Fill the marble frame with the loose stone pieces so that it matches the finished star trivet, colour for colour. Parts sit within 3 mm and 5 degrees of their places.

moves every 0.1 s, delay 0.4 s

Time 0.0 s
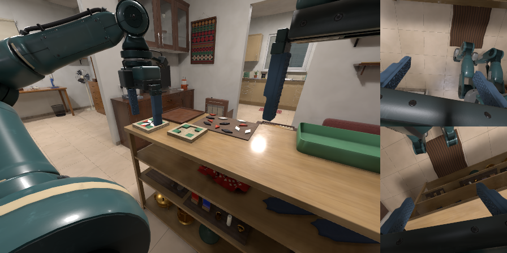C523 R538515280501600500430501571110e583495232 L470532339500600500571500430110e409507309 E545523

hold
R500498500 L500498500
R500492500e500492500 L500492500e500492500
R500485500e501484500 L500485500e500484500
R500478500e500478500 L500478500e500478500
R500474500e498477500 L500474500e501476499
R500474500e498477500 L500474500e501476499
R500476500e499478500 L500476500e501477499
R500479500e500479500 L500479500e500479500
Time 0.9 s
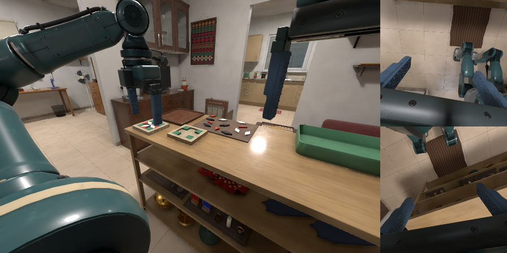C523 R538515280501600500430501571110e583494232 L470532339500600500571500430110e409507308 E545523

R500479500e500479500 L500479500e500479500
R500480500e500479500 L500479500e500479500
R500480500e501479500 L500480500e500480500
R500480500e501479500 L500480500e500480500
R500482500e502480500 L500482500e499481501
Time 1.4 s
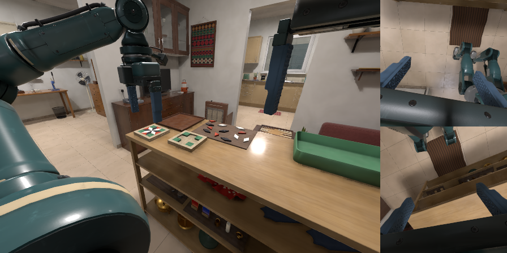C523 R538513280501600500430501571110e582495232 L470530339500600500571500430110e410507308 E545523

R500488500e503483500 L500488500e498485502
R500495500 L500495500
hold
hold
hold
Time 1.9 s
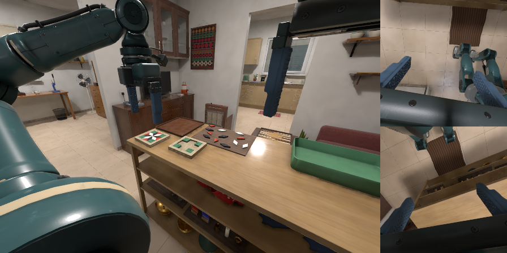C523 R538514280501600500430501571110e582495232 L470531339500600500571500430110e409508308 E545523

hold
hold
B503503505
B507507514
B512512524
B517517532
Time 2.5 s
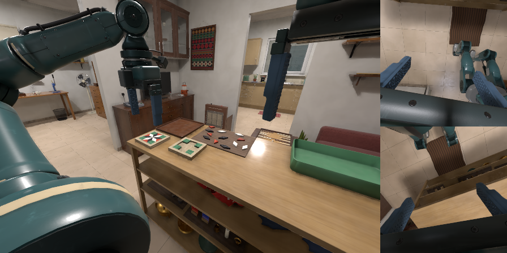C523 R538515280501600500430501571110e583494232 L470532339500600500571500430110e409507309 E545523

B521522541
B525526548
B528530555
B531533561
B533536566
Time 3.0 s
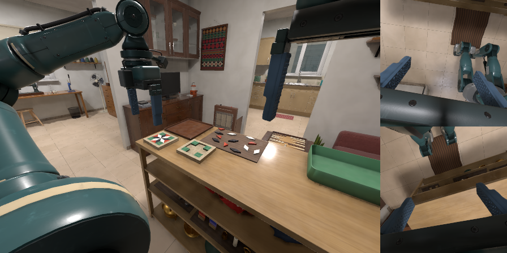C523 R538515280501600500430501571110e583494229 L470532339500600500571500430110e410507308 E545523

B535538570
B536539573
B536540575
B536541575
B536541573
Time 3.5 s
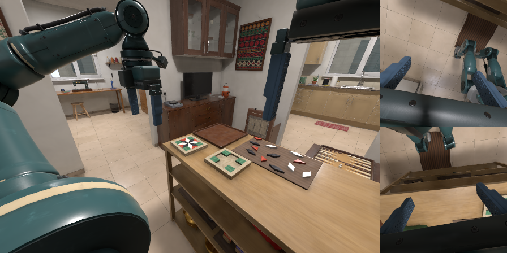C523 R538515280501600500430501571110e583494232 L470532339500600500571500430110e409508309 E545523

B536539571
B534537568
B532534564
B529531559
B526528553
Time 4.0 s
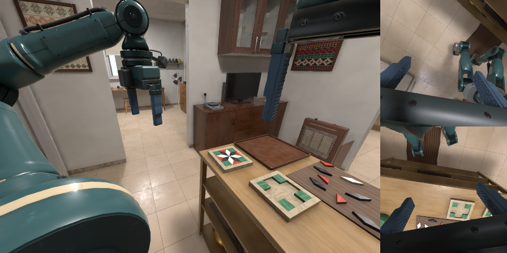C523 R538515280501600500430501571110e583494227 L470532339500600500571500430110e411508308 E545523

B522524545
B519519537
B515514528
B510510519
B505505509
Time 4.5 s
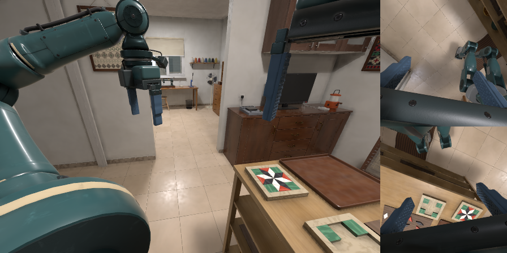C523 R538515280501600500430501571110e583494232 L470532339500600500571500430110e409507308 E545523

B504502507
B511502517
B522504534
B533506550
B540509561
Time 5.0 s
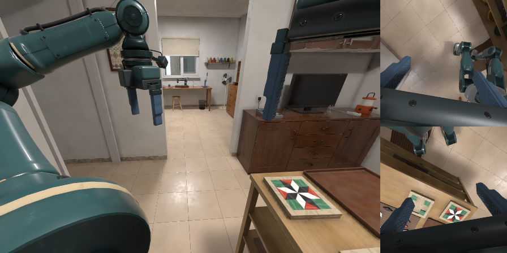C523 R538515280501600500430501571110e583494232 L470532339500600500571500430110e409507308 E545523

B544510568
B545510569
B543509565
B537508557
B528506545
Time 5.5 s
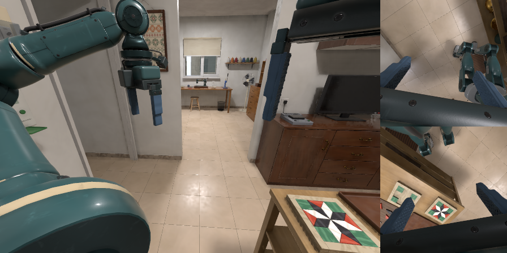C523 R538515280501600500430501571110e582494228 L470532339500600500571500430110e410507309 E545523

B518504529
B507502512
hold
hold
hold
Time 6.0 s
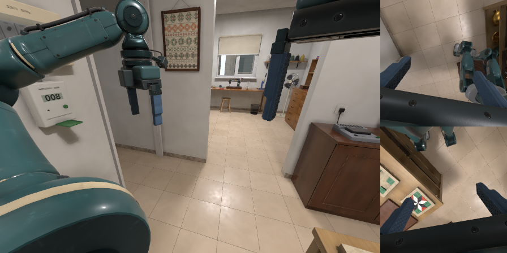C523 R538515280501600499430501571110e582494230 L470532339500600500571500430110e409507308 E545523

hold
hold
hold
E499500
E487502
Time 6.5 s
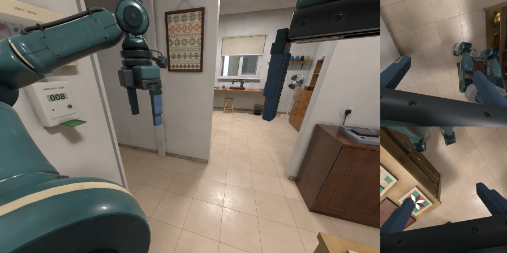C523 R538515280501600500430501571110e583494232 L470532339500600500571500430110e409507309 E545523

E464507
E434512
E403517
E376522
E355526
E341529
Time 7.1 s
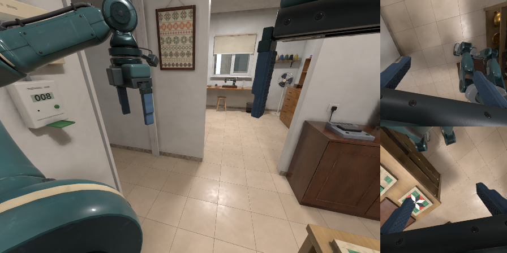C524 R534515283501600500424501565110e582494239 L461531336500600500577500436110e403507301 E540524

E335530
E337529
E347527
E365524
E390520
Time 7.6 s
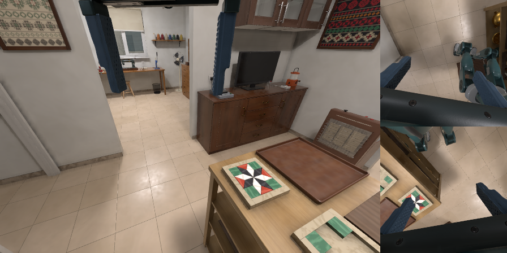C530 R495512292501600500400501509110e560491284 L405529294500600500600500492110e378504231 E505530

E420515
E452509
hold
hold
hold
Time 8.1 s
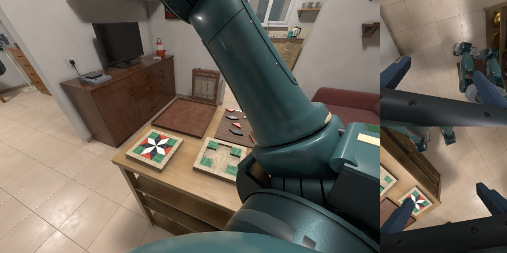C539 R448509267500600501426501432110e498488311 L387525202500600500573500569110e415501139 E457539

hold
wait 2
R505504505500501500460e508498507
R511509512500502500460e518495514
R519515522500503500460e532492523
R525520530500505500460e543492528
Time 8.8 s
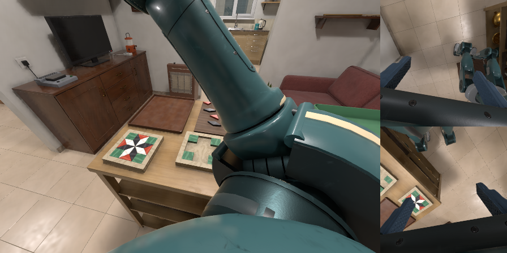C540 R444508261500600501435501424110e488488310 L391525189500600500564500577110e426501130 E450540

R530524534500506500460e544501534
R532526536500506500461e539512536
R533526537500506500500e538518536
R533526538500506500500e539521534
R533526537500506499500e540523530
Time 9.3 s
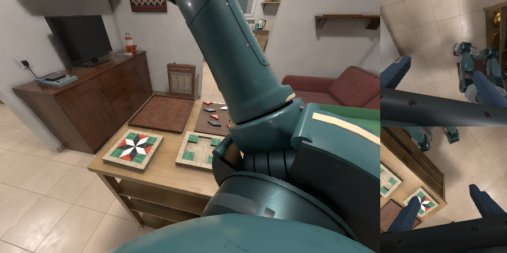C540 R452514269500600501432501427083e501485319 L391525189500600500564500577110e426501130 E450540

R532526537500506499500e542525526
R532526537500506500500e544528523
R533526537500506500500e545531519
R533527538500506500500e547533514
R532526538500505499500
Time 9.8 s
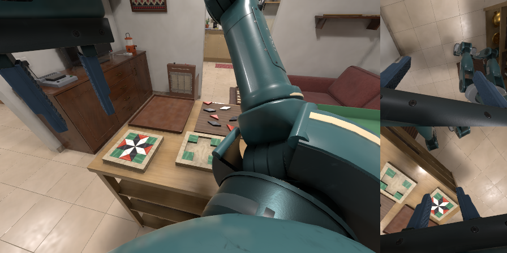C540 R469529289500600501424500435044e522494337 L391525189500600500564500577110e426501130 E450540

R533526537501505499500
R532527537501506500500
R532527537500506500500
R533526538500506500500
R533526538501506500500
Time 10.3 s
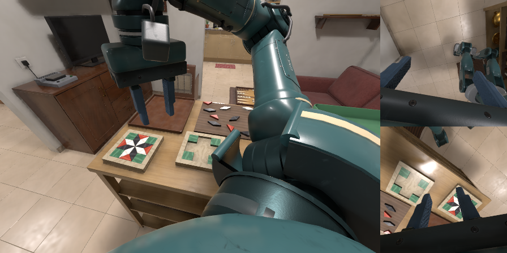C540 R487543309500600500417500444044e547512346 L391525189500600500564500577110e426501130 E450540

R533527538501506500500
R532527538501506500500
R532526538501506499500
R532526538501506499500
R533526539500506500500
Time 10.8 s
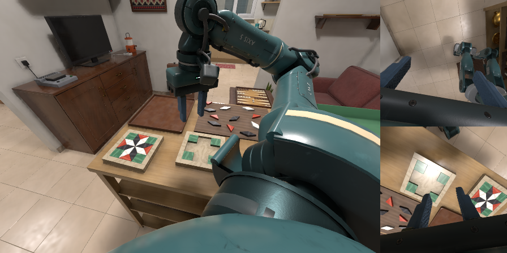C540 R505558328500600500412500453044e573532342 L391525189500600500564500577110e426501130 E450540

R533527539501506500500e521516477
R532527539501506500500e516514481
R531526539501506500500e513509484
R532526539501506500500e508506488
R532526539501506500500
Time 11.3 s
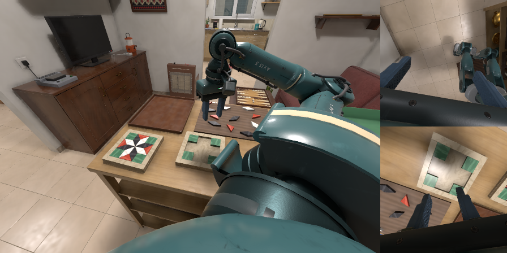C540 R521571346500600500407500462044e590544329 L391525189500600500564500577110e426501130 E450540

R532526539501506500500
R531526537501506500500
R528525534501505500500e499502501
R521530526501504500500
R513534519
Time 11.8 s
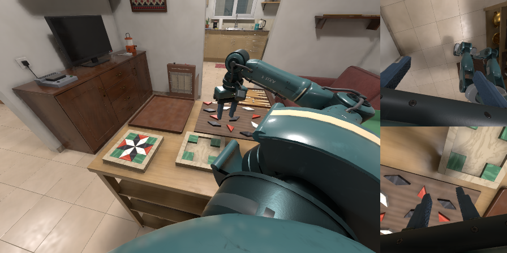C540 R541587367500600500404500474044e596549321 L391525189500600500564500577110e426501130 E450540

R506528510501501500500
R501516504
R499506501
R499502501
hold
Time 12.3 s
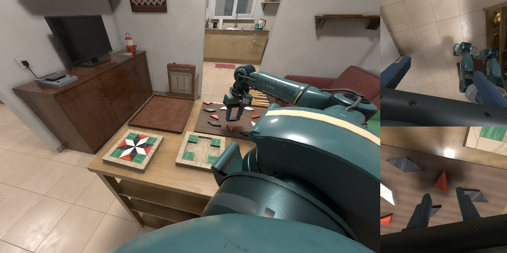C540 R554601381500600499402500481044e596549320 L391525189500600500564500577110e426501130 E450540

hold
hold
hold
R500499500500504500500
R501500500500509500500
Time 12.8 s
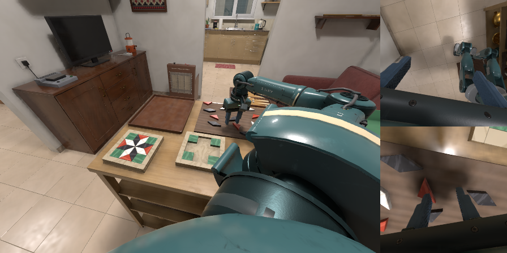C540 R555607383500600500402500482044e596548321 L391525189500600500564500577110e426501130 E450540

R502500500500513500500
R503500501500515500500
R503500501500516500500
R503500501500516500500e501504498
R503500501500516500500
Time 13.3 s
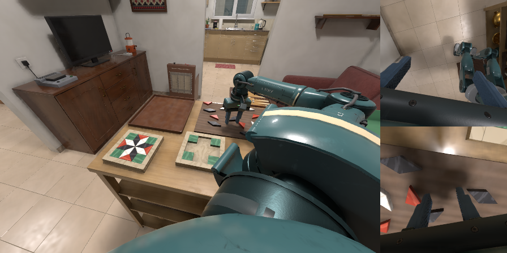C540 R555607383500600500401500486044e596548321 L391525189500600500564500577110e426501130 E450540

R503500501499516500500
R503500501499516500500
R502500500500515500500
R502500500500515500500
R503500501500516500500
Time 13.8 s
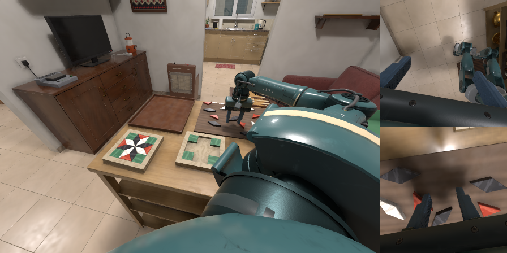C540 R556607383500600501401500517044e597549320 L391525189500600500564500577110e426501130 E450540

R503500501500516500500e501503498
R502500501500516501500
R502501500500516500500
R503501501500516500500
R503500501500516500500
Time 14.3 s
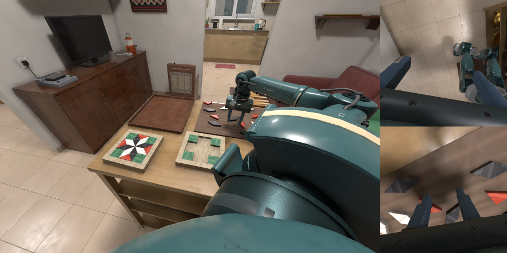C540 R558607383501600500411500545044e597548320 L391525189500600500564500577110e426501130 E450540

R503500501500516500500
R503500500500516500500
R503500501500516500500e500504499
R502500501499515500500
R502500501499515501500
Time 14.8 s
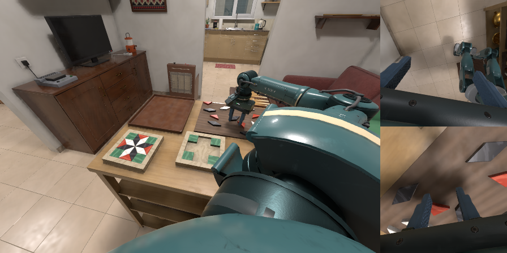C540 R559607384500600500428500569044e597549320 L391525189500600500564500577110e426501130 E450540

R502500500500516500500
R503500500500516500500
R503501501500516500500
R503501501500516500500
R503500501500516500500e500503499
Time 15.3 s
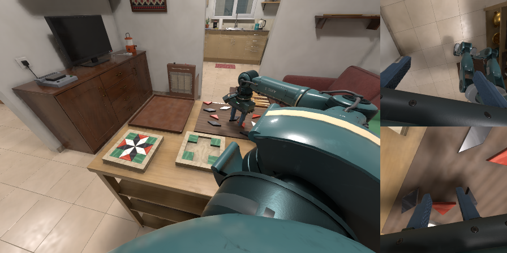C540 R560607384500600500451500587044e597550319 L391525189500600500564500577110e426501130 E450540

R503500501500516500500
R503500500500516500500
R502500500500515500500
R502500501500515501500
R503501501500516501500
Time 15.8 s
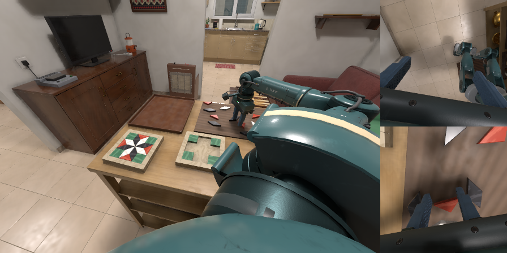C540 R562607384500600500476500597044e597550319 L391525189500600500564500577110e426501130 E450540

R503501501499516500500e499503501
R503500501499516500500
R502500501500516500500
R503501500500516500500
R503500500500516500500
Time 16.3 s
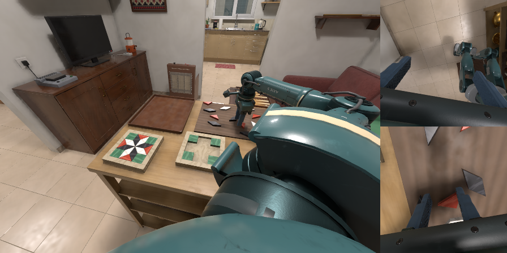C540 R563608385500600500509500600044e598550318 L391525189500600500564500577110e426501130 E450540

R503500501500516500500
R502500501500516500500
R502501501500515500500e500504499
R503501501500515500500
R503500501500516500500
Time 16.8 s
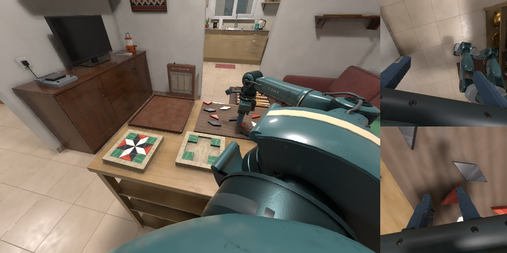C540 R565608385500600500538500593044e598550318 L391525189500600500564500577110e426501130 E450540

R502500501500516500500
R502500500500516500500
R503501500500516500500
R503501501499516500500
R503500501499516500500e499502501
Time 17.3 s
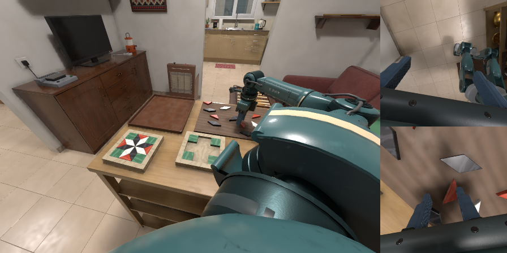C540 R566608386500600500563500577044e598551318 L391525189500600500564500577110e426501130 E450540

R502500501500514500500
R502501500500509500500
hold
R500500500
hold
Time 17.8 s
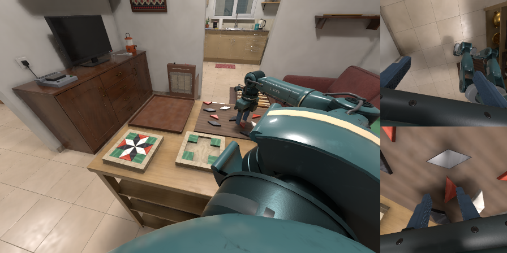C540 R568608386500600499583500555044e598551318 L391525189500600500564500577110e426501130 E450540

R500500500500501500500
R501500500500507500500
R502500501500512501500
R502500501500513501500
R501500501500511500500
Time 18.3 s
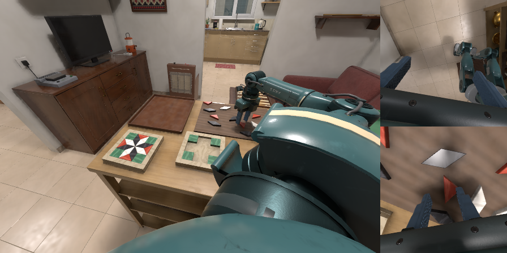C540 R568608386500600499588500548044e598551318 L391525189500600500564500577110e426501130 E450540

R501500500e500503499
hold
hold
R500501500
hold
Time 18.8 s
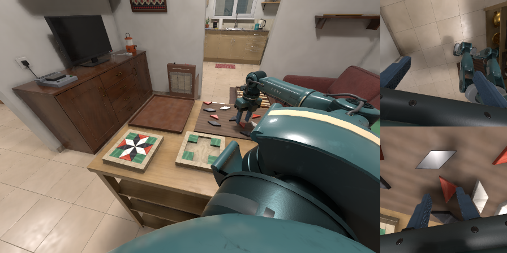C540 R569608386500600500595500531044e598551318 L391525189500600500564500577110e426501130 E450540

R503500501
R506500502
R507500502
R507500502
hold
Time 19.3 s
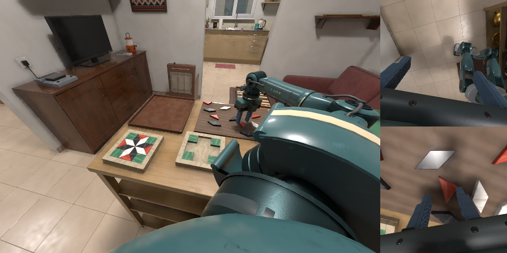C540 R569609386500600500595500531044e598552318 L391525189500600500564500577110e426501130 E450540

R502500501
hold
hold
R499504500500499500500
R500508501
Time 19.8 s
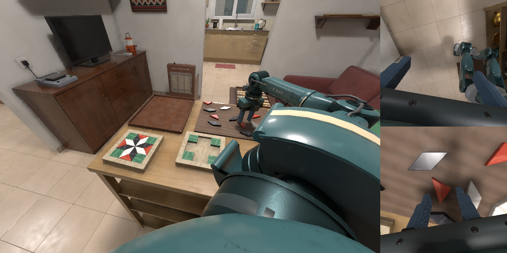C540 R572609387500600499595500531044e598552317 L391525189500600500564500577110e426501130 E450540

R500510501
R500509500500500500493
R500506500
R500503500
hold
hold
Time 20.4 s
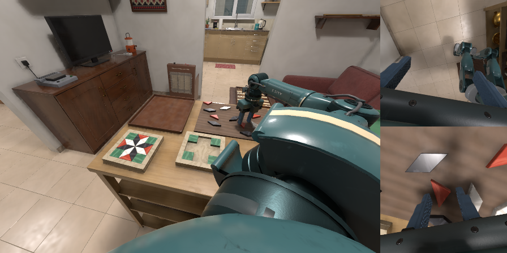C540 R572611387500600499595500532044e598552318 L391525189500600500564500577110e426501130 E450540

R500500500500500500484
hold
hold
hold
hold
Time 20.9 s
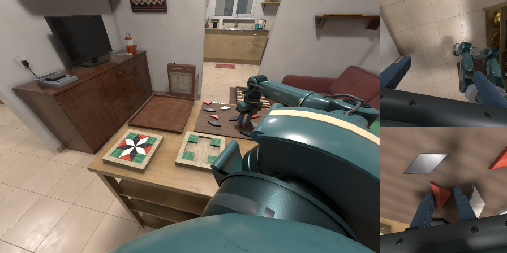C540 R572613387500600499595500532037e598551318 L391525189500600500564500577110e426501130 E450540

R500500500500500500490
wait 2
R500495500
R499490499
R494484496500501500500e501502498
R486479492500503500500e501502498
R475479487500506500500e501501498
R466482482500508500500e500501500
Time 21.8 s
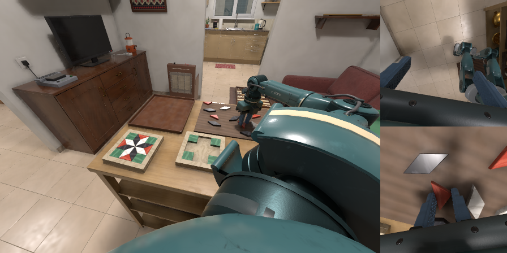C540 R572612387500600500595500532028e598551318 L391525189500600500564500577110e426501130 E450540

R459487478499509500500e498500503
R456492476499510500500e496499506
R456497476499510501500e495497508
R456499476499510501500e494495510
R456500476499510501500e491495513
